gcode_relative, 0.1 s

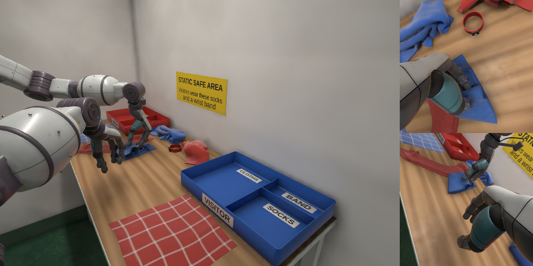R 513 -135 93, 0 1 -100, 75 66 1, 44, tips 21 26 153, 30 90 155, 6 90 154. L 668 77 50, -60 -13 -79, -77 -18 62, 22, tips 21 -37 153, 30 -78 156, 6 -80 154. Base. Camera 382 -884 477, 54 76 -36, 82 -57 1

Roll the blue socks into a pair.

T1 G91 G1 X0.0 Y0.0 Z0.0 A0.0 B0.0 C0.0 S44.2
T2 G91 G1 X0.1 Y-0.1 Z0.5 A0.2 B-0.3 C0.0 S30.6
T2 M100 (thumb) -0.3 -1.8 0.5
T2 M100 (index) 0.7 2.6 1.2
